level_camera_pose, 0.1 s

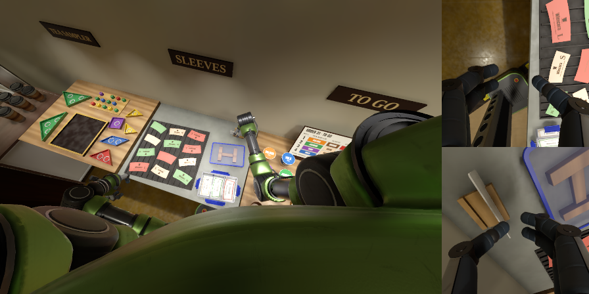R 116 864 494, -22 98 -1, -55 -13 -83, 15, tips 0 -17 145, 12 16 146, -12 15 146. L -474 737 118, -14 99 5, 41 1 91, 45, tips 0 32 145, 12 -31 146, -12 -30 147. Base. Camera 954, 0 91 41, 100 0 0
R529716374478598499445487417015t500500500i500500500m500500500 L382684279486599505541501591045t500500500i500500500m500500500 B500500500

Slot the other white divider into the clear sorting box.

R532715379496600495468494406016i500501500m500501500 L382684279485599505541501591045t500501500
